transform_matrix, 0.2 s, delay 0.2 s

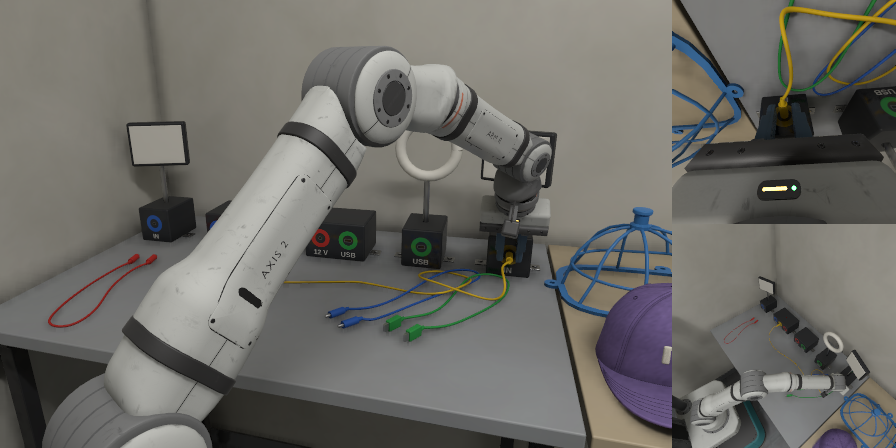R 737 -253 54, 42 4 -91, -11 99 0, 22. Base. Camera -197 -316 417, 87 38 -32, 40 -92 -2
matrix: -0.901 -0.111 0.419 0.737 -0.102 0.994 0.044 -0.253 -0.421 -0.003 -0.907 0.054; gripper: 0.022
base: 0.000 0.000 0.000

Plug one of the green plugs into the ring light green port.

matrix: -0.882 -0.255 0.397 0.695 -0.221 0.967 0.129 -0.248 -0.416 0.026 -0.909 0.090; gripper: 0.018
